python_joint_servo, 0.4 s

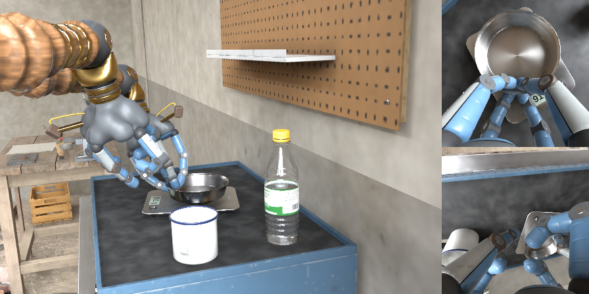R joints 32 84 -90 105 74 -77 32, 716 -13 1076, 22 20 -95, 71 63 30, 15, tips 0 0 179, 34 0 132, 0 34 132, -34 0 132. L joints -45 81 98 94 -52 -86 38, 825 151 1009, 35 -33 -88, -4 -94 34, 6, tips 0 14 177, 13 3 177, -1 -12 178, -14 -1 178. Torso joints 413. Camera 644 -914 1333, 27 94 -22, 96 -28 -4
right.servo_j([0.566, 1.458, -1.564, 1.835, 1.296, -1.344, 0.557])
right.gripper.move(0.015)
right.move_thumb(0.000, 0.000, 0.179)
right.move_index(0.034, 0.000, 0.132)
right.move_middle(0.000, 0.034, 0.132)
right.move_ring(-0.034, 0.000, 0.132)
left.servo_j([-0.777, 1.419, 1.703, 1.639, -0.899, -1.495, 0.665])
left.gripper.move(0.006)
left.move_thumb(0.000, 0.014, 0.177)
left.move_index(0.013, 0.003, 0.177)
left.move_middle(-0.001, -0.012, 0.178)
left.move_ring(-0.014, -0.001, 0.178)
torso.move(0.413)

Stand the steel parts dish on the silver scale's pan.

right.servo_j([0.462, 1.427, -1.602, 1.719, 1.252, -1.296, 0.559])
right.move_index(0.033, 0.000, 0.132)
right.move_middle(0.000, 0.035, 0.133)
right.move_ring(-0.033, 0.000, 0.132)
left.servo_j([-0.782, 1.451, 1.693, 1.728, -0.890, -1.559, 0.605])
left.gripper.move(0.023)
left.move_thumb(0.000, 0.023, 0.178)
left.move_index(0.022, 0.000, 0.177)
left.move_middle(0.000, -0.022, 0.178)
left.move_ring(-0.023, 0.000, 0.178)
